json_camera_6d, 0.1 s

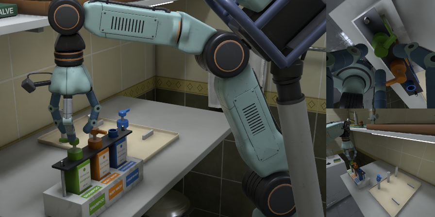R -196 47 1021, 0 94 33, 0 -33 94, 40, tips 0 -28 147, 24 14 146, -25 14 146. Base. Camera 1428, 0 -95 -32
{"arm": {"position": [-0.196, 0.047, 1.021], "rotation": [-1.000, 0.002, -0.003, -0.003, -0.330, 0.944], "gripper": 0.040, "thumb": [0.000, -0.028, 0.147], "index": [0.024, 0.014, 0.146], "middle": [-0.025, 0.014, 0.146]}, "base": [0.000, 0.000, 0.000]}

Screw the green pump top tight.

{"arm": {"position": [-0.196, 0.047, 1.021], "rotation": [-0.893, 0.146, -0.425, -0.449, -0.296, 0.843], "gripper": 0.041, "thumb": [0.000, -0.028, 0.147], "index": [0.024, 0.014, 0.146], "middle": [-0.025, 0.014, 0.146]}, "base": [0.000, 0.000, 0.000]}
